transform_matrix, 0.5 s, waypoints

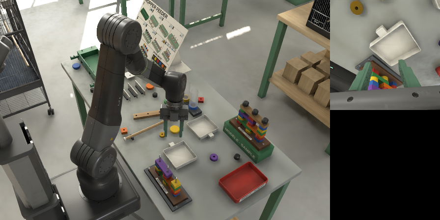R 402 28 113, -19 -30 -94, 84 -55 0, 50. Base. Camera -89 -707 1143, 37 60 -71, 86 -51 1
matrix: 0.513 0.836 -0.192 0.402 0.783 -0.548 -0.295 0.028 -0.352 0.002 -0.936 0.113; gripper: 0.050
base: 0.000 0.000 0.000

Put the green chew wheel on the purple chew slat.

matrix: 0.039 0.999 -0.018 0.457 0.940 -0.043 -0.340 0.141 -0.340 -0.004 -0.940 0.101
